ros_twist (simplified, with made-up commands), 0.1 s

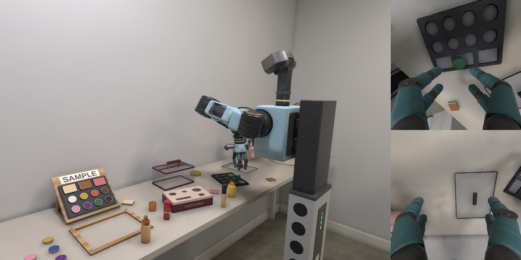R 401 -336 153, 0 0 -100, 0 100 0, 112, tips 19 -66 131, 19 66 131, -19 66 131, -19 -66 131. L 311 -81 86, -11 0 -99, 80 -59 -9, 49, tips 19 33 131, 19 -33 131, -19 -33 131, -19 33 131. Base. Camera -444 1083 497, 69 -71 -15, -72 -70 3

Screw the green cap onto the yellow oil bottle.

right_twist: {linear: {x: 0.000, y: 0.000, z: 0.000}, angular: {x: 0.00, y: 0.00, z: 0.00}}
right_gripper: {position: 0.112}
right_thumb: {thumb_x: 0.000, thumb_y: 0.000, thumb_z: 0.000}
right_index: {index_x: 0.000, index_y: 0.000, index_z: 0.000}
right_middle: {middle_x: 0.000, middle_y: 0.000, middle_z: 0.000}
right_ring: {ring_x: 0.000, ring_y: 0.000, ring_z: 0.000}
left_twist: {linear: {x: -0.009, y: 0.014, z: -0.037}, angular: {x: -0.16, y: 0.15, z: -1.48}}
left_gripper: {position: 0.050}
left_thumb: {thumb_x: 0.000, thumb_y: 0.000, thumb_z: 0.000}
left_index: {index_x: 0.000, index_y: 0.000, index_z: 0.000}
left_middle: {middle_x: 0.000, middle_y: 0.000, middle_z: 0.000}
left_ring: {ring_x: 0.000, ring_y: 0.000, ring_z: 0.000}
cmd_vel: {linear: {x: 0.000, y: 0.000}, angular: {z: 0.00}}
